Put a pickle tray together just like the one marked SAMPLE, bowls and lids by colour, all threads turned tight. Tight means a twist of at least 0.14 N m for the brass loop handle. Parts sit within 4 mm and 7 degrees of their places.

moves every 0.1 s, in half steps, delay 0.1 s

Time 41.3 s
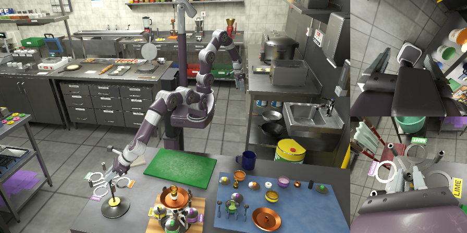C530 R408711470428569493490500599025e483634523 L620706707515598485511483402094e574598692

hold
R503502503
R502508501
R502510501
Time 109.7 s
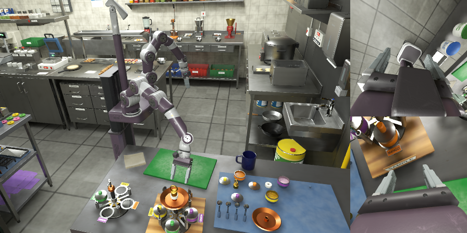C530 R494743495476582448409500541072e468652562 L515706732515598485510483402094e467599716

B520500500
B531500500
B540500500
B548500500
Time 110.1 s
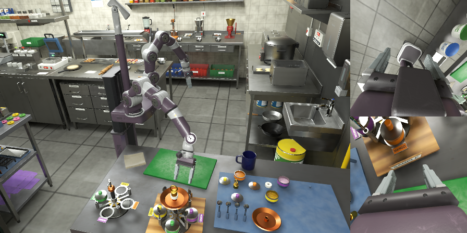C530 R503742493477582448409500541072e480652559 L524706730515598485510483402094e479599713

B554500500
B559500500
B562500500
B564500500
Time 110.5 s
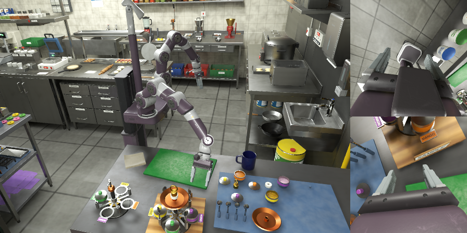C530 R527743487477582448409500541072e505652553 L548706724515598485510483402094e503599707

B562499500
B559499500
B554500500
B548500500
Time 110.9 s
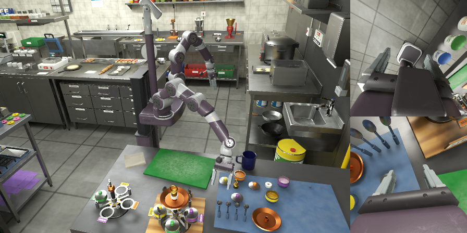C530 R553743481476582448409500541072e529651547 L574707718515598485510483402094e528599701

B540500500
B531500500
B520500500
B509500500
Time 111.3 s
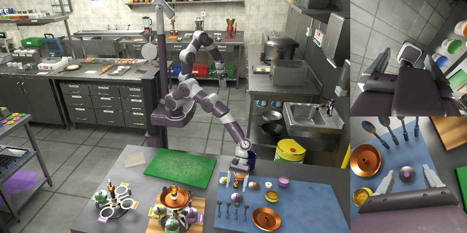C530 R569743477476582448409500541072e543651544 L590707714515598485510483402094e541599698

hold
hold
hold
hold
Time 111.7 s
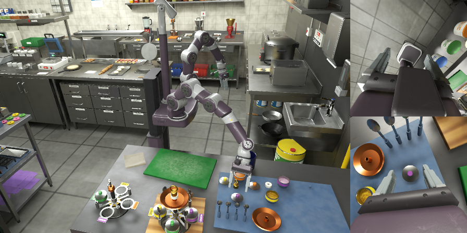C530 R569742477477582448409500541072e543651543 L589706714515598485510483402094e542599698

hold
hold
hold
hold
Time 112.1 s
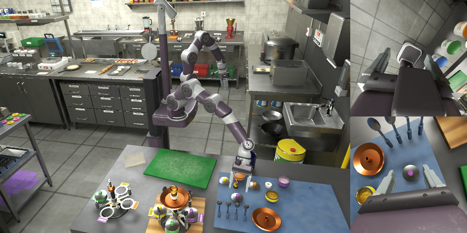C530 R570743477476582448409500541072e543652543 L591707714515598485510483402094e542599698

hold
R506502513500500500486
R515506523
R510506520
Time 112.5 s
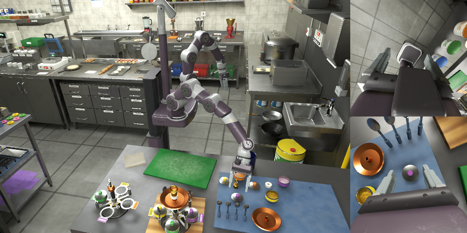C530 R571743478476582448409500541059e544652545 L590706714515598485510483402094e542599698

hold
hold
hold
hold
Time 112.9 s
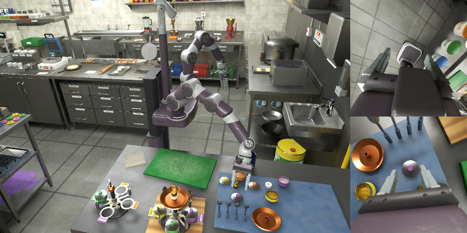C530 R572744480476582448409500541058e545652545 L590707714515598485510483402094e542599698

R500498500
hold
hold
hold
R491506492499500498471
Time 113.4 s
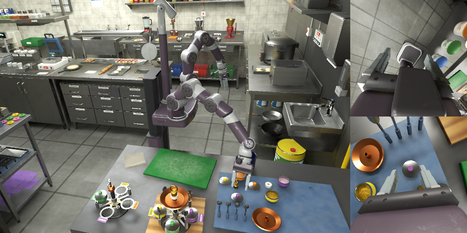C530 R572744480476582448409500541058e545652545 L590707714515598485510483402094e542599698

R486516481
R484528480
R487534483
R493530490
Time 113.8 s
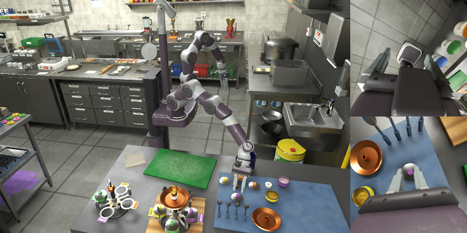C530 R569749477477582448409500541029e544657542 L590706714515598485510483402094e542599698

R497520497
R498512501
R498508501
R498504501
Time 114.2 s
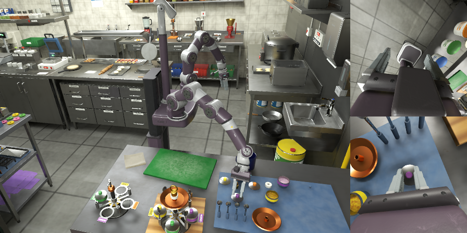C530 R569753476477582448409500541029e544660541 L590707714515598485510483402094e542599698

R498502501
hold
hold
R498498501500500500471
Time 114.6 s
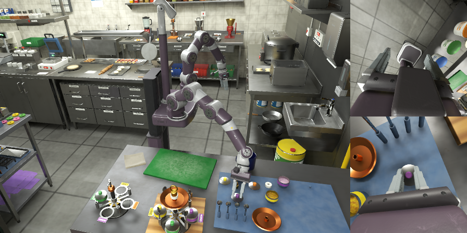C530 R569754475477582448409501541029e544660541 L590706714515598485510483402094e542599698

hold
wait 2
R499498502
hold
hold
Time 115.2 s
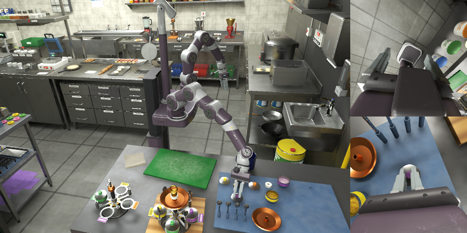C530 R569754476477582448409500541016e544660541 L590706714515598485510483402094e542599698

hold
R498486501
R501472502
R514464506500494500500
R529462514500486500500
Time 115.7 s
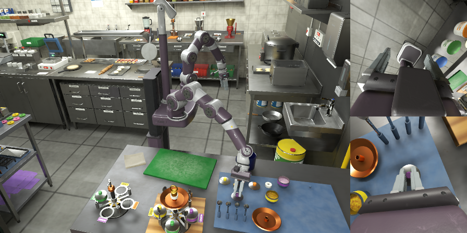C530 R569750476477582447409501540016e544657542 L590706714515598485510483402094e542599698

R549462523500476500500
R562466527500468500500
R569470529500466500500
R572474531500464500500
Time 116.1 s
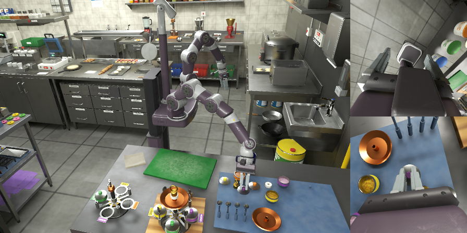C530 R581743480488582444402500522016e547651547 L590707714515598485510483402094e542599698

R572478531500462500500
R570482531500462500500
R570484531501464498500
R570488531501464498500
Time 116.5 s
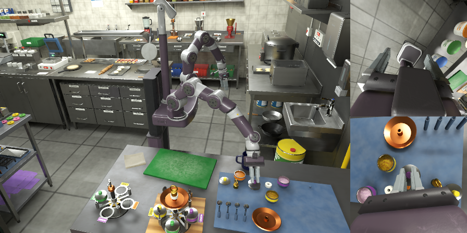C530 R597739487503582443400500494016e550648551 L590707714515598485510483402094e542599698

R570490531499462498500
R572492533499462498500
R575494534499462498500
R575498536500464500500
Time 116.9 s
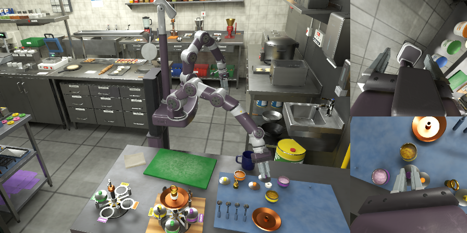C530 R613738494519582446405500467016e554649553 L590707714515598485510483402094e542599698

R575502536500466500500
R570506533499468498500
R556508527501476498500
R539508520501484498500
